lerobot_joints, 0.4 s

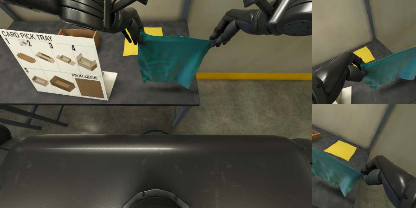R joints 135 69 -123 133 72 -53 77, 417 -203 290, 10 31 -94, 99 -1 11, 0, tips 13 43 124, 22 50 126, 3 49 127, -13 46 122, -28 49 109. L joints 139 33 -127 130 65 -47 114, 418 49 293, 10 -32 -94, -99 1 -11, 0, tips 16 -45 122, 21 -56 125, 4 -54 124, -13 -51 121, -28 -52 109. Torso joints 327. Base. Head 0 66. Camera 59 -1 574, 39 0 -92, 0 -100 0
{"right_j1.pos": 134.8, "right_j2.pos": 69.2, "right_j3.pos": -123.1, "right_j4.pos": 132.5, "right_j5.pos": 71.7, "right_j6.pos": -52.9, "right_j7.pos": 77.0, "right_grip.pos": 0, "right_thumb_x.pos": 12.8, "right_thumb_y.pos": 43.2, "right_thumb_z.pos": 123.7, "right_index_x.pos": 22.5, "right_index_y.pos": 50.1, "right_index_z.pos": 125.6, "right_middle_x.pos": 3.0, "right_middle_y.pos": 48.7, "right_middle_z.pos": 126.7, "right_ring_x.pos": -12.8, "right_ring_y.pos": 46.5, "right_ring_z.pos": 121.6, "right_little_x.pos": -27.9, "right_little_y.pos": 48.7, "right_little_z.pos": 108.7, "left_j1.pos": 139.1, "left_j2.pos": 33.5, "left_j3.pos": -126.7, "left_j4.pos": 129.7, "left_j5.pos": 64.5, "left_j6.pos": -46.8, "left_j7.pos": 114.0, "left_grip.pos": 0, "left_thumb_x.pos": 16.4, "left_thumb_y.pos": -45.0, "left_thumb_z.pos": 122.5, "left_index_x.pos": 21.3, "left_index_y.pos": -56.4, "left_index_z.pos": 125.1, "left_middle_x.pos": 4.5, "left_middle_y.pos": -54.3, "left_middle_z.pos": 124.4, "left_ring_x.pos": -12.7, "left_ring_y.pos": -51.1, "left_ring_z.pos": 121.4, "left_little_x.pos": -27.6, "left_little_y.pos": -52.4, "left_little_z.pos": 109.3, "t1.pos": 326.7, "forward.pos": 0.0, "left.pos": 0.0, "turn_left.pos": 0.0, "pan.pos": 0.0, "tilt.pos": 66.0}

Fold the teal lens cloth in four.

{"right_j1.pos": 132.3, "right_j2.pos": 66.9, "right_j3.pos": -124.2, "right_j4.pos": 136.4, "right_j5.pos": 68.4, "right_j6.pos": -54.4, "right_j7.pos": 83.4, "right_grip.pos": 0, "right_thumb_x.pos": 16.3, "right_thumb_y.pos": 59.7, "right_thumb_z.pos": 117.0, "right_index_x.pos": 19.9, "right_index_y.pos": 36.4, "right_index_z.pos": 119.6, "right_middle_x.pos": 4.2, "right_middle_y.pos": 40.8, "right_middle_z.pos": 122.2, "right_ring_x.pos": -12.8, "right_ring_y.pos": 47.2, "right_ring_z.pos": 121.6, "right_little_x.pos": -27.9, "right_little_y.pos": 49.2, "right_little_z.pos": 109.2, "left_j1.pos": 135.7, "left_j2.pos": 37.6, "left_j3.pos": -126.2, "left_j4.pos": 133.9, "left_j5.pos": 64.0, "left_j6.pos": -50.6, "left_j7.pos": 112.3, "left_grip.pos": 0, "left_thumb_x.pos": 16.2, "left_thumb_y.pos": -53.1, "left_thumb_z.pos": 119.4, "left_index_x.pos": 20.6, "left_index_y.pos": -48.5, "left_index_z.pos": 122.2, "left_middle_x.pos": 4.6, "left_middle_y.pos": -51.8, "left_middle_z.pos": 123.4, "left_ring_x.pos": -12.7, "left_ring_y.pos": -51.1, "left_ring_z.pos": 121.5, "left_little_x.pos": -27.5, "left_little_y.pos": -52.4, "left_little_z.pos": 109.3, "t1.pos": 326.6, "forward.pos": 0.0, "left.pos": -0.2, "turn_left.pos": 0.0, "pan.pos": 0.1, "tilt.pos": 66.0}
